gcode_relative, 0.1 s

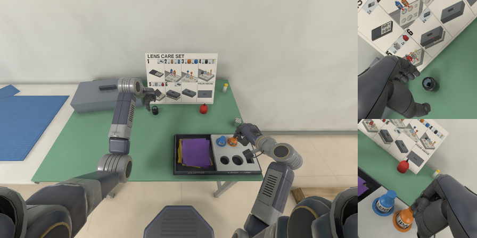R 454 -271 928, 32 15 -94, 92 18 34, 0, tips 21 44 81, 18 46 124, 6 43 75, -10 40 66, -22 38 60. L 647 152 947, 0 0 -100, -98 21 0, 60, tips 14 -10 125, 21 -84 126, 4 -84 126, -12 -85 122, -28 -87 109. Base. Head 0 52. Camera 109 1 1497, 62 0 -78, 0 -100 0

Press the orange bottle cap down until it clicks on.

T1 G91 G1 X0.1 Y-0.7 Z6.2 A0.1 B0.5 C-0.2 S0.0
T1 M100 (index) -0.1 -0.1 -1.0
T2 G91 G1 X-0.4 Y-0.2 Z0.3 A0.0 B0.0 C0.0 S59.8
